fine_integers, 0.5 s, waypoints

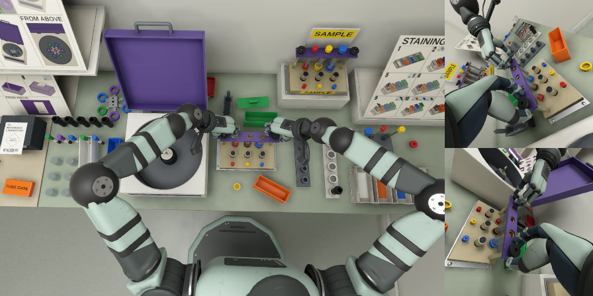R 501 -82 142, -1 0 -100, 48 88 0, 31, tips 13 17 104, 20 61 106, 5 61 105, -9 35 52. L 498 85 143, -1 1 -100, -20 98 1, 31, tips 13 -17 104, 20 -60 105, 5 -61 105, -8 -35 50. Base. Camera 228 81 1036, 25 1 -97, 4 -100 0
50082,-8162,14235,-7784,-30327,-12,3139,1285,1704,10442,1993,6134,10578,522,6071,10509,-858,3481,5183,49801,8461,14274,3086,-31217,-159,3079,1296,-1732,10445,1993,-6005,10517,481,-6138,10529,-831,-3474,5036,0,0,0

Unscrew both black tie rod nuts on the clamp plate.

50162,-8115,14250,-22570,-21680,28,3166,1257,1720,10442,2082,6043,10575,520,6079,10506,-856,3365,5498,49779,8598,14211,-13801,-28068,-167,3064,1308,-1710,10447,1996,-6004,10519,480,-6047,10561,-830,-3383,5478,-7,-50,3
